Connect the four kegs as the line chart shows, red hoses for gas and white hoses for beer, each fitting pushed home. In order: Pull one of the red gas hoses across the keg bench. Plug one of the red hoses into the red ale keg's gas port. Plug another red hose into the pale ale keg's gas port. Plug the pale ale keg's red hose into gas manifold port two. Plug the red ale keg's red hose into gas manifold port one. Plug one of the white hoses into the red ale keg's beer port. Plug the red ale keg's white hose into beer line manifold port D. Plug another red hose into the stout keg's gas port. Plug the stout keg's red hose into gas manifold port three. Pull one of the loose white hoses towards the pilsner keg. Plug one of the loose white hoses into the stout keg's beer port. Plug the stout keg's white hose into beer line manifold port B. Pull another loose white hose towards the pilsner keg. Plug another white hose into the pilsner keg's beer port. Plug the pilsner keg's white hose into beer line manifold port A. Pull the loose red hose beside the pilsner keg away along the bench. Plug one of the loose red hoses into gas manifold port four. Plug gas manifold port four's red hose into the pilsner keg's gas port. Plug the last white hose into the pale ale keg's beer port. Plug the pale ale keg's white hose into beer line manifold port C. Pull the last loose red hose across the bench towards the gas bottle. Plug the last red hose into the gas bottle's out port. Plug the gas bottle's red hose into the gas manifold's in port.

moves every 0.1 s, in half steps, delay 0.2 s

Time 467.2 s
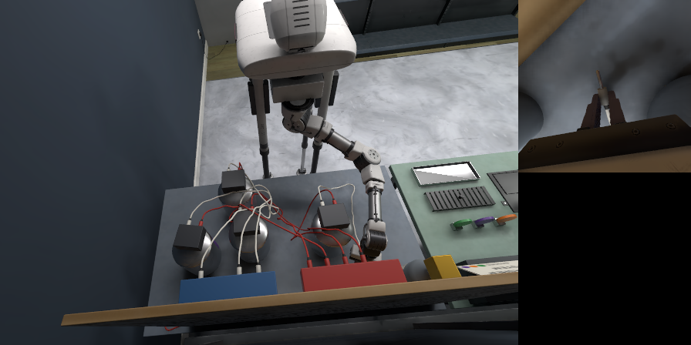C557 R584782308491597479407500537015e601725413

R532382576497490502500e533462578
R523378578495490504500e528458574
R512378576495492504500e523458570
R505378576495492504500e519456568
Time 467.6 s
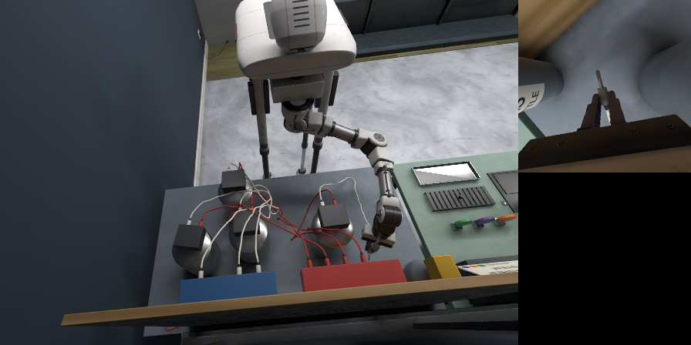C557 R592760323492596475406501533015e608717428

R498376577495492504500
R492376576494492502500
R479378576494494502500
R466380575495496504500e506452548
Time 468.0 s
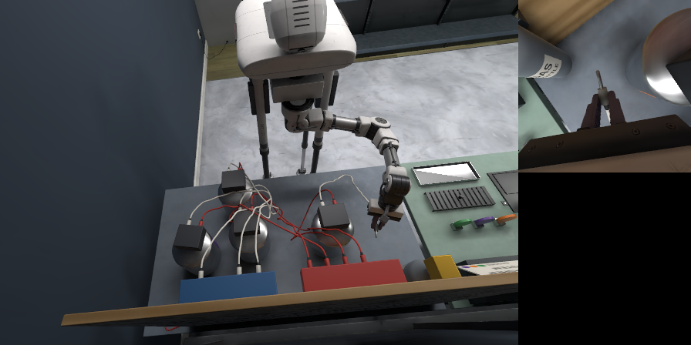C557 R593735339492595470404500527015e611709442

R448386574495498504500e504450542
R428396571495502504500e501450532
R410406567494506502500e500442530
R397416562497508502500e498422534
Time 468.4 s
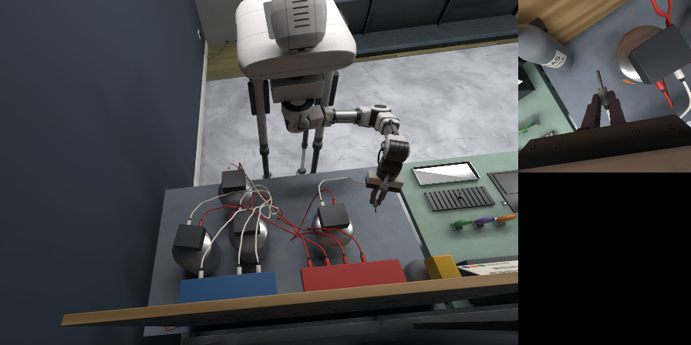C557 R585712354492594466403500525015e612700451

R384426555497508502500e496424515
R376432545495508504500e495432494
R368442531497508502500e495434464
R362448516498508504500e491420444
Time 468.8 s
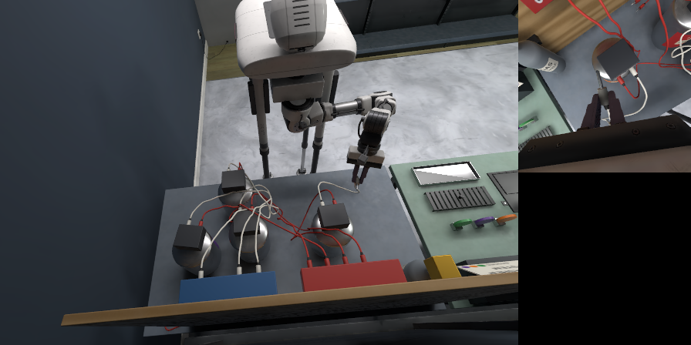C557 R565695366490592463404501529015e611685454

R358460497500506503500e483408420
R356468481500504503500e474410395
R355476466501504502500
R358482457502502503500e447424360
